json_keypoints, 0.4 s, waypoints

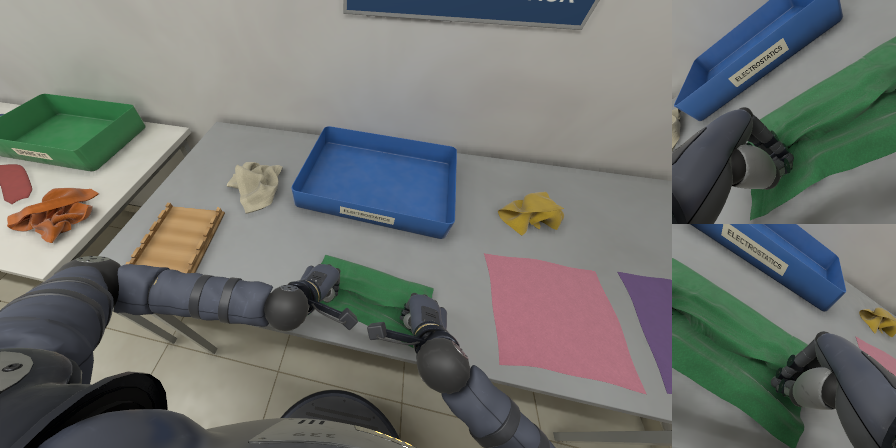R 358 -108 17, 11 11 -99, 98 -15 9, 0, tips 13 49 123, 21 51 126, 3 48 126, -12 47 121, -28 49 110. L 389 66 15, 7 -14 -99, -98 16 -9, 0, tips 13 -47 123, 17 -54 126, 4 -50 124, -12 -47 121, -27 -49 110. Base. Head 10 52. Camera 124 13 642, 61 11 -79, 17 -98 0
{"right": {"points": [345.2, -120.9, 135.2, 348.2, -106.6, 15.7, 367.9, -109.7, 17.5], "thumb": [13.1, 48.9, 123.3], "index": [21.4, 51.0, 125.8], "middle": [3.2, 48.1, 125.7], "ring": [-12.5, 47.1, 121.4], "little": [-27.9, 48.6, 109.5]}, "left": {"points": [381.0, 82.6, 133.4, 379.0, 68.0, 13.9, 398.6, 64.8, 15.7], "thumb": [13.1, -46.6, 122.6], "index": [16.9, -53.7, 126.1], "middle": [4.2, -50.4, 124.4], "ring": [-12.4, -46.6, 121.4], "little": [-27.4, -48.6, 109.6]}, "base": [0.0, 0.0, 0.000], "head": [0.175, 0.909]}

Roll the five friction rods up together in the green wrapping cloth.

{"right": {"points": [338.0, -121.5, 133.1, 339.5, -106.4, 13.6, 359.3, -108.9, 15.3], "thumb": [18.2, 74.1, 110.7], "index": [19.2, 32.5, 117.0], "middle": [4.4, 39.2, 121.0], "ring": [-12.5, 47.0, 121.4], "little": [-27.8, 48.6, 109.5]}, "left": {"points": [366.6, 84.0, 130.4, 364.9, 69.3, 10.9, 384.6, 66.6, 12.6], "thumb": [18.0, -69.4, 111.5], "index": [19.9, -35.4, 118.7], "middle": [4.5, -43.9, 121.3], "ring": [-12.4, -46.2, 121.7], "little": [-27.3, -48.6, 109.6]}, "base": [0.1, 0.0, 0.000], "head": [0.177, 0.909]}
